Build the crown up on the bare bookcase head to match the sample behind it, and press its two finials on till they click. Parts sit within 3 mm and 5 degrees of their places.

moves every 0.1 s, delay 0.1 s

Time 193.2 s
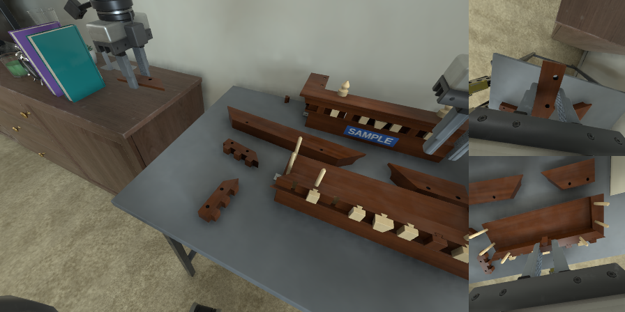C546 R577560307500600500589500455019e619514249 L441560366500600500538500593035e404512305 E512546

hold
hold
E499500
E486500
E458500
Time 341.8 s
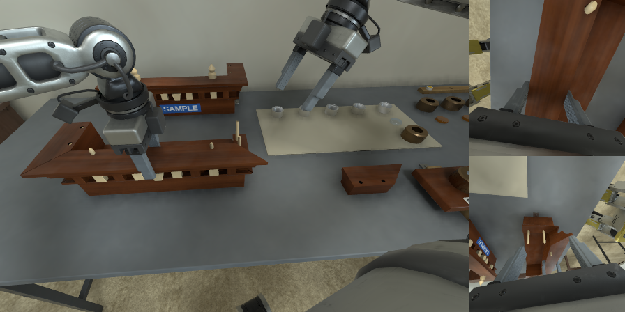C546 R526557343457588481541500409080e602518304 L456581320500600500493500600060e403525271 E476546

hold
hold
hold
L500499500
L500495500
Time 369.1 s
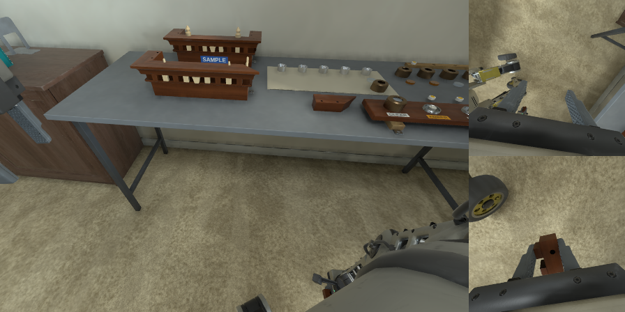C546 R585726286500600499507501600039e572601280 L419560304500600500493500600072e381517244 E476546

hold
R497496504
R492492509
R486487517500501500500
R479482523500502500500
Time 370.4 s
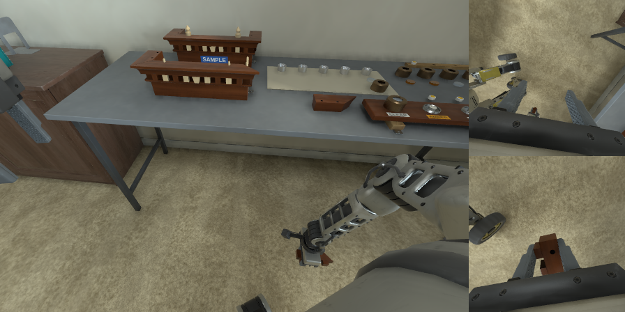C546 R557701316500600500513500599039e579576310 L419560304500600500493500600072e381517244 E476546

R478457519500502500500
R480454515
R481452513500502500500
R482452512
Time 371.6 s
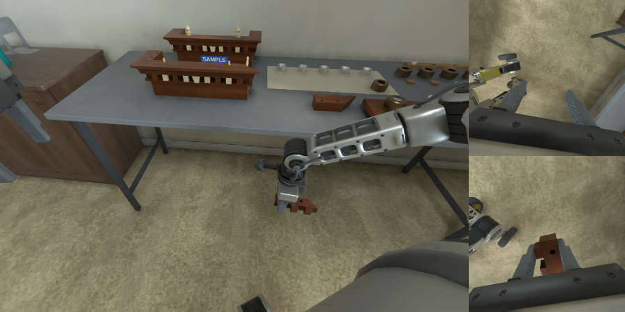C546 R532637335500600500520500598039e591544316 L419560304500600500493500600072e381517244 E476546

R485450509500502500500
R488449506
R491448504500501500500e500481501
R492447503500501500500
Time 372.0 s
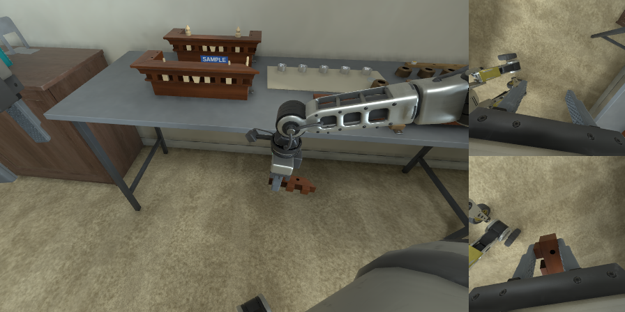C546 R526615338500600500522500598039e592537316 L419560304500600500493500600072e381517244 E476546

R493447502500502499500
R493448501
R492448501500501500500
R492447501500502500500
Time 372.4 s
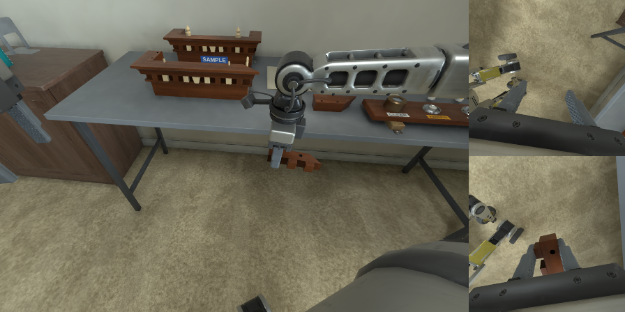C546 R523591339500600500524500597039e591530317 L419560304500600500493500600072e381517244 E476546

R493447501e494478502
R493448502499501500500e491474502
R494453502500501500500
R495460501500501500500
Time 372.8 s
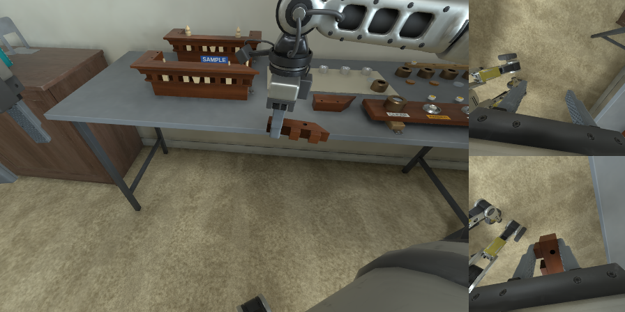C546 R519568339500600500526500596039e588520318 L419560304500600500493500600072e381517244 E476546

R496472501500501500500
R497483501
R499492500
R500497500
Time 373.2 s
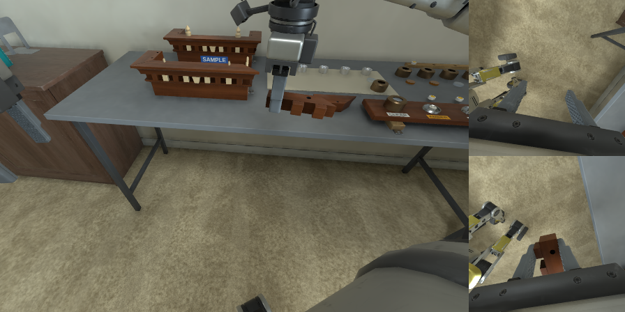C546 R518557339500600500527500596039e585517318 L419560304500600500493500600072e381517244 E476546

R500500500
hold
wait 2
R500500501
R500501501
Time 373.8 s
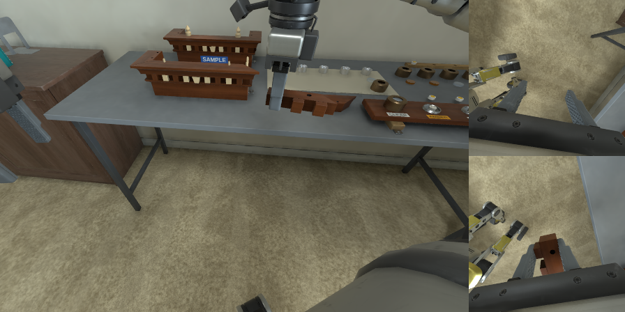C546 R518557340500600500527500596039e585517318 L419560304500600500493500600072e381517244 E476546

hold
R500500500
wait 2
B503500497
B512500487
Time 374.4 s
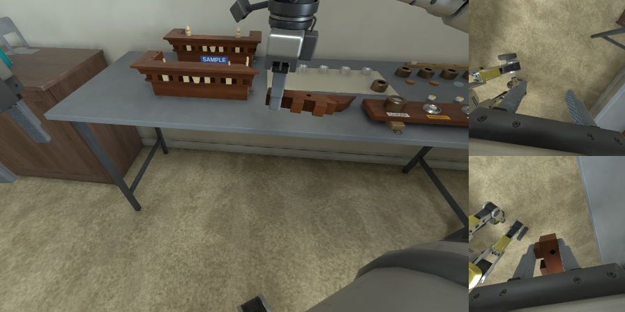C546 R518557340500600500527500596039e585517318 L419560304500600500493500600072e381517244 E476546

B524499473
B536499459
R501501502 L501501502 B546498447
B553497438
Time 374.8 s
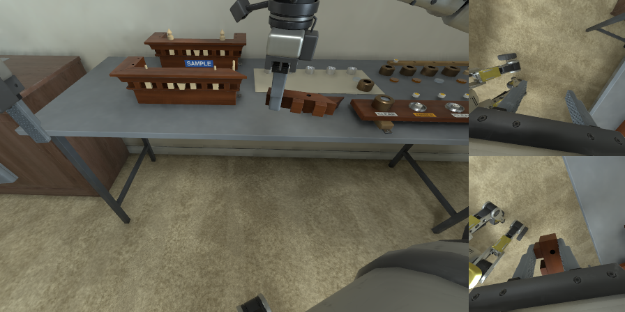C546 R518557340500600500527500596039e586517318 L419560304500600500493500600072e381517244 E476546

L501500502 B559496432
B562496429
B562496429
B559496431
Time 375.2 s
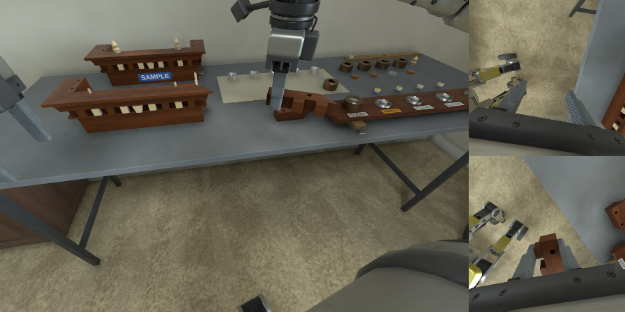C546 R518557340500600500527500596039e586517318 L419560304500600500493500600072e381517244 E476546

R501500499 B555497436
B548497444
B539498455
R500499499 B527499468
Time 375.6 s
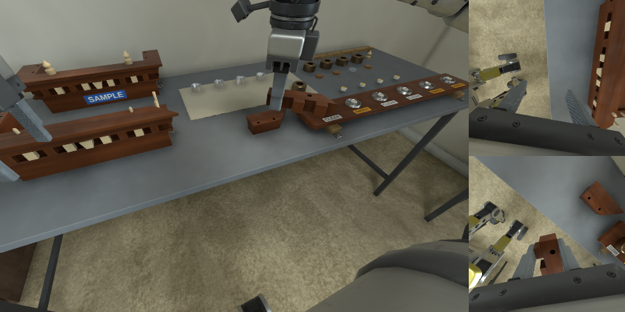C546 R518557340500600500527500596039e586517318 L419560304500600500493501600072e381517244 E476546

L500500498 B515500481
B507500494
R499499499 L499499498 B513500501
B528500503
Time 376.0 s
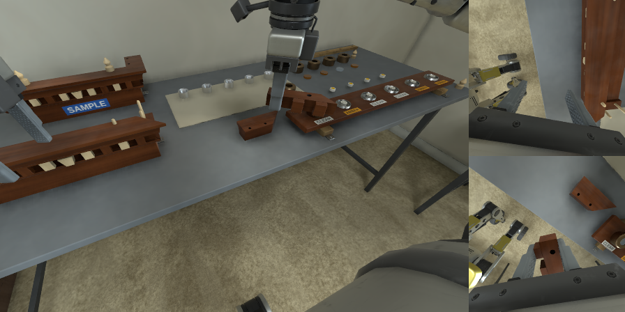C546 R518557340500600501527500596039e585517319 L419560304500600500493500600072e380517245 E476546

B543500503
B550500504
B550500504
B542500503
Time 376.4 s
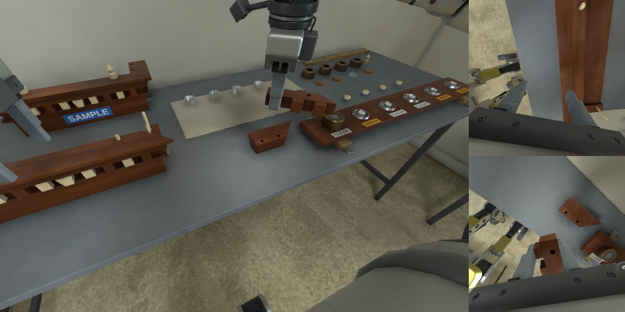C546 R518557340500600500527500596039e585517318 L419560304500600500493500600072e381517244 E476546

B528500501
B512500500
hold
hold
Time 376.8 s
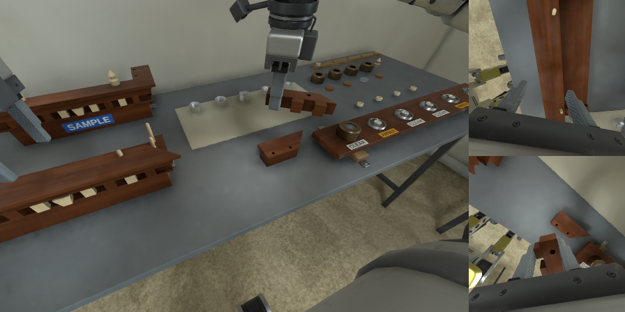C546 R518557340500600500527500596039e585517318 L419560304500600500493500600072e381517244 E476546

hold
hold
hold
R497499499499501502500 L502499500501502498500
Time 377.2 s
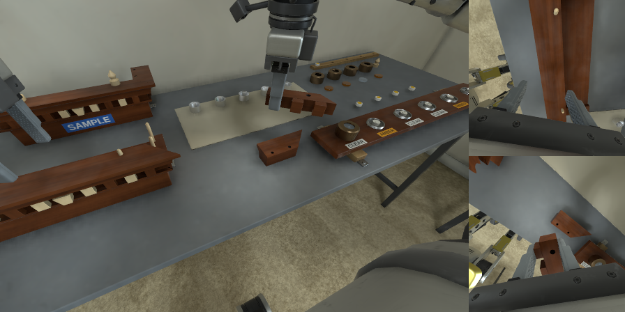C546 R518557340500600500527500596039e585517318 L419560304500600500493500600072e381517244 E476546

R492499497498503505500 L504499500503504495494
R486498494495506508500 L508498500505507492500
R480497492493508512500 L511497500507511488500
R475496490491509515500 L514496501509514485500
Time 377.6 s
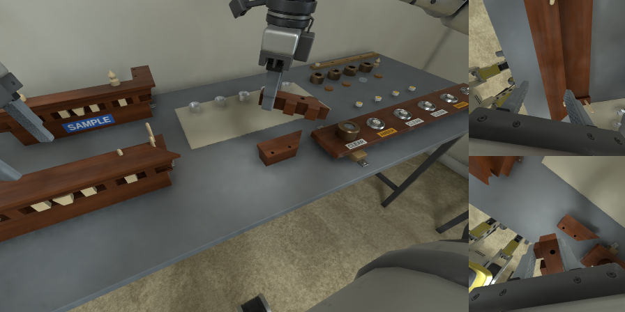C546 R512556337487599494534510593039e585519318 L422559304513599506504493600066e378520240 E476546

R472495489490510517500 L515495500511515484500
R471494489489511518500 L516494500513515483500
R471495488488511517500 L516493500514515483500
R472494489487510517500 L516493500515514484500
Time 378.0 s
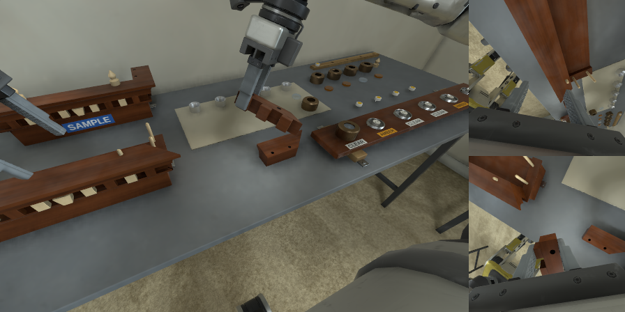C546 R499554332461590482543535583039e587522318 L429556304539590519522471593066e375527233 E476546

R472494489486509517500 L516493500516513485500
R472494489486509516500 L516492500516513485500
R472493489485509515500e502507500 L515492500517513485500
R472492489485508515500 L515492500519511486500
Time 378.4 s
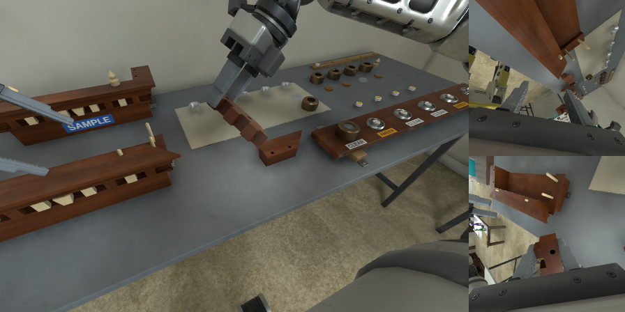C546 R487551327437573471542562566039e588526319 L436553304563572529529444577066e372534225 E476546

R472492490484508515500 L515492499520510486500
R473493490483507515500 L515491499520510486500
R473492490483506515500 L514491499521509487500
R474492489483505515500 L513491499521507487500
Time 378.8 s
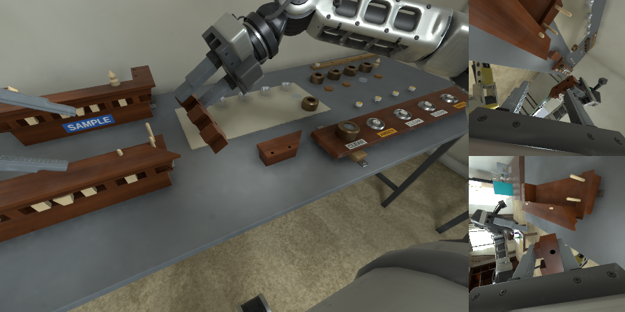C546 R475548323420548464531585543039e586532320 L443549304580547537525418551066e372541219 E476546

R474492489483504515500 L513491499522506487500
R474492490482504514500 L513491499523505488500
R475491491482503514500 L513491499522504488500
R478492491484502513500 L512491498520503489500
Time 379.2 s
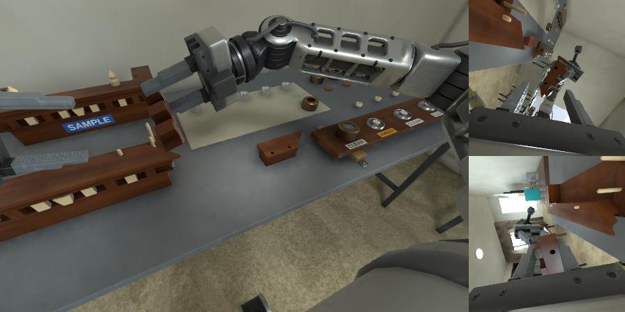C546 R463544318410519460513598517039e582541322 L448545303590517541510402519066e373550215 E476546

R481494493486501511500 L509493499518502491500
R487495495490501508500 L506495499513501494500
R492497498494501505500 L504497499508500496500
R497499498497500502500 L502498499504500498500
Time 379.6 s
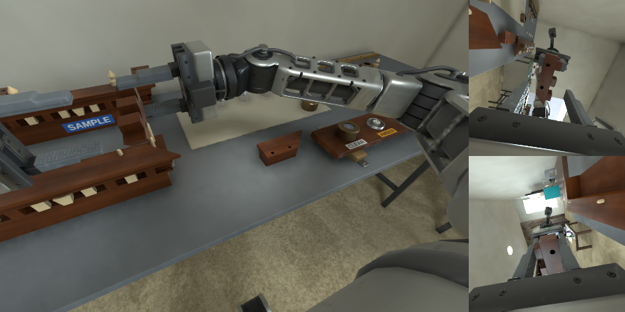C546 R457542316409501459500600501039e577549323 L451543303591499541500400499066e374557214 E476546

R499500500
hold
hold
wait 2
R500499499
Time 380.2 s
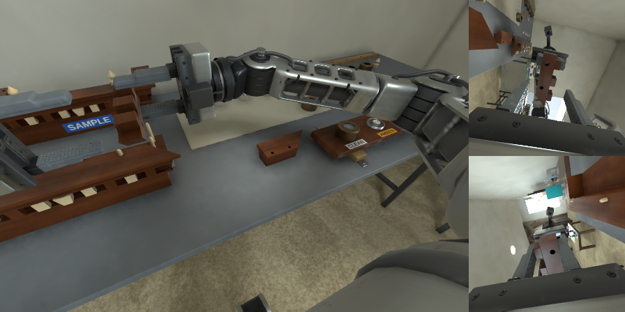C546 R457542316409500459500600500039e577549323 L451542303591499541499400498066e375557214 E476546

R500499498
hold
hold
hold
L505500502
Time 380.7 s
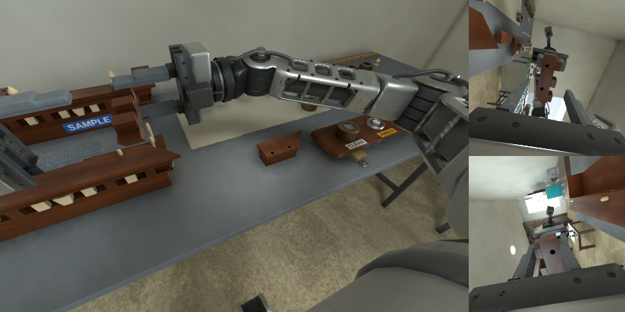C546 R457542316409500459500600500039e577549323 L451542303591499541499400498066e375557214 E476546

L511499504500501500500
L517498507499501501500
L520499509e501497519
L519499508
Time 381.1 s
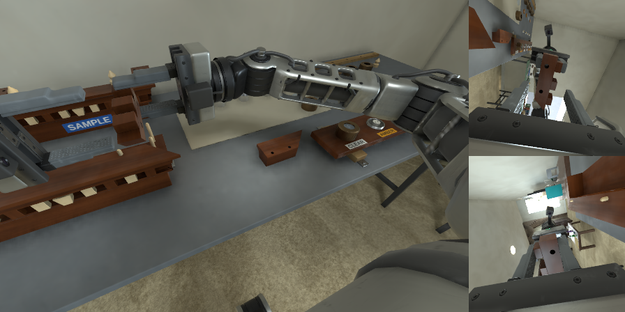C546 R457542316409500459500600500039e577549323 L457542305592500540500400499066e375557221 E476546

L516500507
L512500505
L508500504
hold
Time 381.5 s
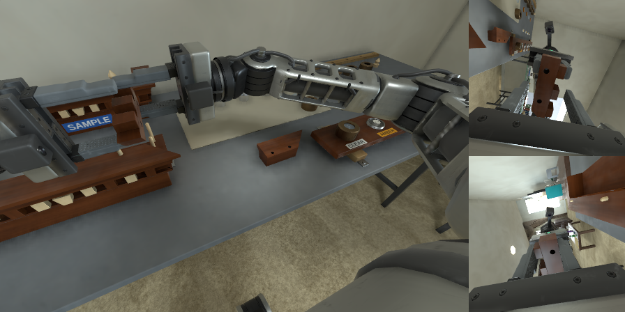C546 R457542316409500459500600500039e577549323 L463542308591500540500400499066e376557226 E476546

hold
L500500500500500500460
L500500500500500500460
L500500500500500500460
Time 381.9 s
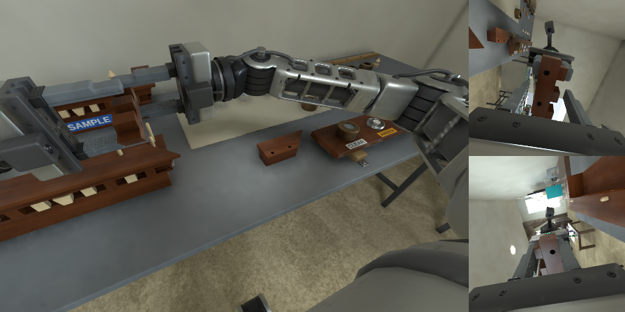C546 R457542316409500459500600500039e577549323 L464542308591500540500400499040e376557226 E476546

L500500500500500500490
L500500500500500500490
L500500500500500500490
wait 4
R500500500500500500519
hold
hold
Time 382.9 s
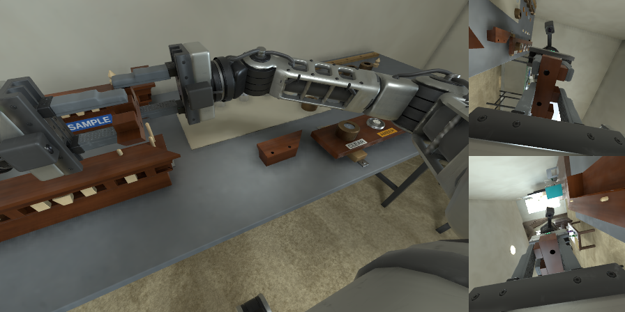C546 R457542316409500459500600500058e577549323 L464542308591500540500400499039e376557226 E476546

hold
R503500501
R507500503
R514500506
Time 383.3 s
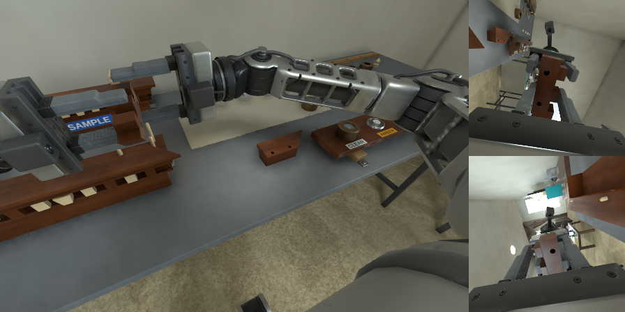C546 R458542316409500459500600500058e578549323 L464542308591500540500400499039e376557226 E476546

R522500510
R527500512
R528500512e520495489
R524500510e518494490
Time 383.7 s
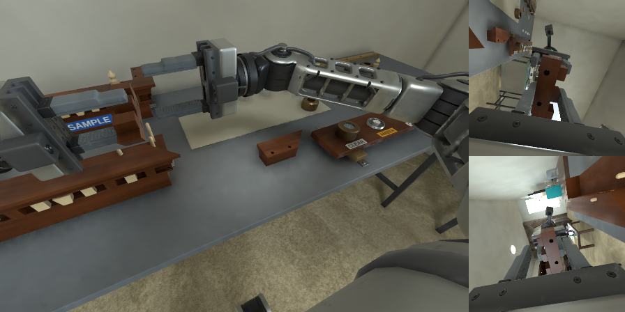C546 R469542321409500459500600500058e587548318 L464542308591500540500400499039e376557226 E476546

R517500507
R509500504
R503500502
hold
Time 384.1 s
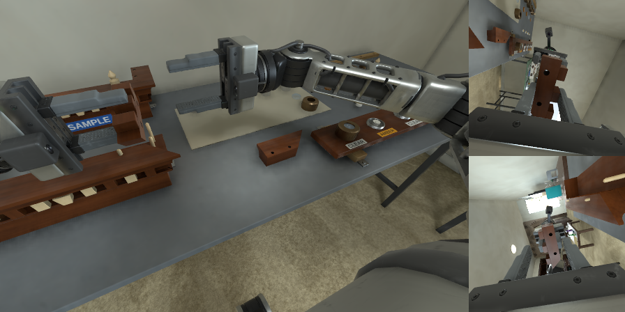C546 R474542323409500459500600500058e590547316 L464542308591500540500400499039e376557226 E476546

hold
hold
E508497
E532487
E564474
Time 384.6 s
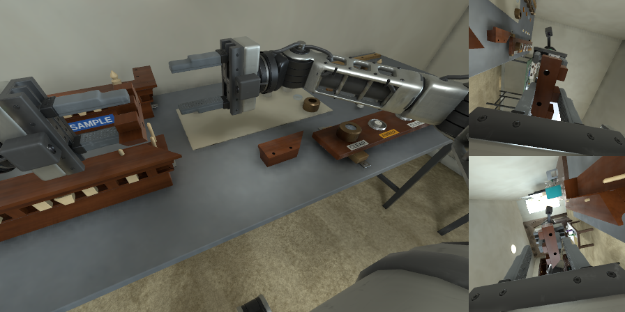C545 R477542324407500463500600500058e593548312 L467542309593500537500400499039e376558231 E478545

E590464
E598461
E585466
E554478
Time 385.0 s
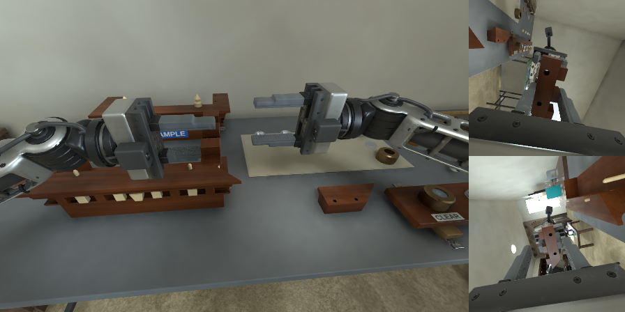C536 R514545324400500501500600500058e617550269 L499545314600500499500400499039e385560276 E501536

hold
hold
hold
hold
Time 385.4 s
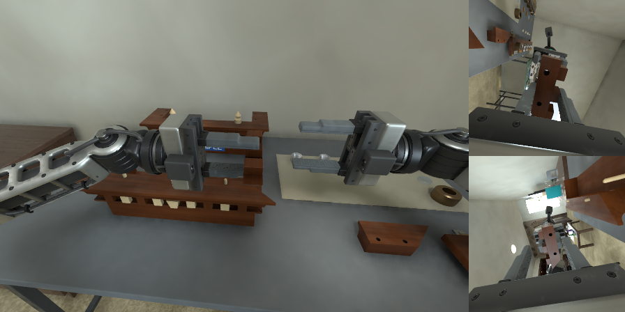C534 R523546322401500510500600500058e620551258 L507546314599500489500400499039e390561286 E506534

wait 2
R503503500502500498500 L500501502500500502500
R506506500505500494518 L501504504500500505500
R512511500508499489500 L502507507501500509500
R516515500512498485500 L503509510502500513500
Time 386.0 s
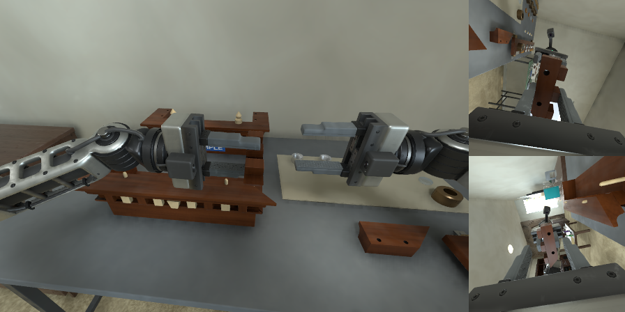C534 R524548321401506510506600505074e621549257 L507547315599505489505400499039e390558288 E506534

R521520500515497482500 L504512512502500516500
R524522501517495479500 L504514515502500518500
R525523501517494478500 L504514515502500519500
R525523501517493478500 L504514515502500520500
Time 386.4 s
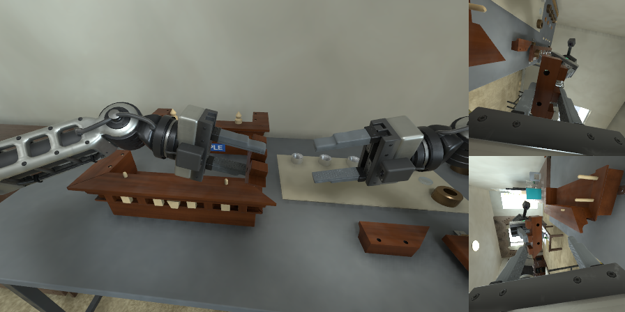C534 R534556322406532509533590529076e622546254 L509553321595530489529405496039e394547295 E506534

R526523500516491478500 L504514515502499520500
R527523500515489478500 L503514516502499519500
R527522500514488478500 L502513516502500519500
R526522500514487478500 L502513515502500519500
